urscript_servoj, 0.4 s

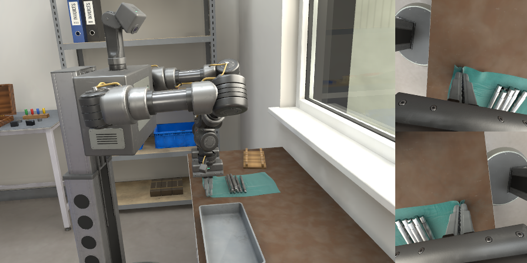R joints 96 3 -119 122 -62 -10 107, 364 -69 16, 1 0 -100, -99 -13 -1, 2. L joints 96 2 -120 125 -61 -11 126, 347 68 16, 0 0 -100, 99 13 0, 2. Torso joints 704. Base. Camera 447 -1153 581, -10 95 -29, 99 9 -5
servoj([1.6749, 0.0598, -2.0813, 2.1295, -1.0809, -0.1749, 1.8654]) # right
rq_move(251) # right
servoj([1.6824, 0.0289, -2.0969, 2.1759, -1.0715, -0.1942, 2.1971]) # left
rq_move(251) # left
set_torso([0.704])
set_base([0.000, 0.000, 0.0000])

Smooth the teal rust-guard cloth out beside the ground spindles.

servoj([1.6756, 0.0545, -2.0814, 2.1222, -1.0846, -0.1640, 1.8647]) # right
rq_move(218) # right
servoj([1.6822, 0.0294, -2.0970, 2.1749, -1.0712, -0.1937, 2.1956]) # left
rq_move(218) # left
set_base([0.000, 0.000, -0.0002])
